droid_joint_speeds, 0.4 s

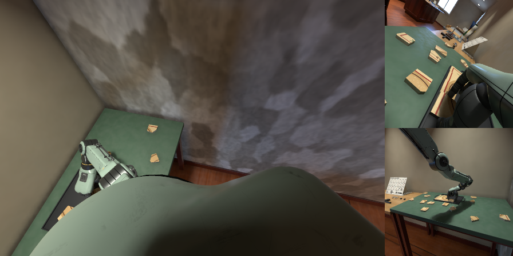R joints -12 35 36 41 -95 -122, 526 232 30, -10 13 -99, -61 77 17, 31, tips 19 22 148, 19 90 150, 8 54 76, -14 52 67. Torso joints 840. Base. Camera 84 -43 945, 41 -33 -85, -62 -78 0

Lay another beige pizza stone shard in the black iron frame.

[0.00, -0.04, 0.13, 0.00, -0.06, 0.05, 0.72, -0.001, -0.028, 0.004, -0.003, 0.029, 0.005, 0.000, 0.000, 0.000, 0.000, 0.000, 0.000, 0.000, 0.000, 0.000, 0.000]
